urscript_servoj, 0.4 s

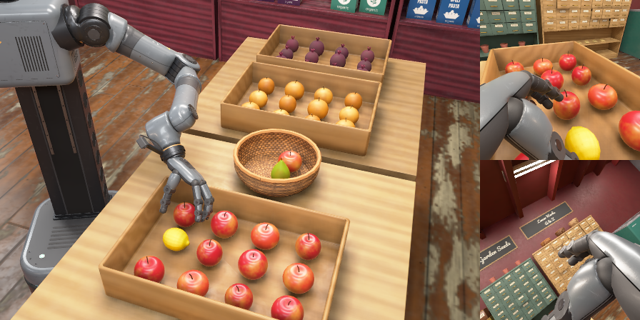R joints 37 59 -44 95 10 30 131, 619 -86 352, -11 99 -1, 92 10 39, 96, tips 17 -13 122, 29 106 124, 6 107 125, -18 107 121. L joints -8 56 10 106 -153 52 -94, 579 445 100, 57 -23 -79, -49 -87 -10, 87, tips 17 5 124, 28 -99 125, 6 -99 125, -17 -99 121. Torso joints 581. Camera 1439 481 917, -79 10 -61, 12 99 1
servoj([0.6438, 1.0260, -0.7631, 1.6646, 0.1804, 0.5226, 2.2786]) # right
rq_move(0) # right
set_thumb([0.017, -0.013, 0.122]) # right
set_index([0.029, 0.106, 0.124]) # right
set_middle([0.006, 0.107, 0.125]) # right
set_ring([-0.018, 0.107, 0.121]) # right
servoj([-0.1365, 0.9773, 0.1711, 1.8414, -2.6757, 0.9032, -1.6456]) # left
rq_move(24) # left
set_thumb([0.017, 0.005, 0.124]) # left
set_index([0.028, -0.099, 0.125]) # left
set_middle([0.006, -0.099, 0.125]) # left
set_ring([-0.017, -0.099, 0.121]) # left
set_torso([0.581])

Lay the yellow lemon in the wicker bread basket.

servoj([0.6445, 1.0257, -0.7636, 1.6636, 0.1805, 0.5229, 2.2788]) # right
servoj([-0.1124, 0.9574, 0.1161, 1.7847, -2.6828, 0.8187, -1.6726]) # left
set_ring([-0.018, -0.099, 0.121]) # left
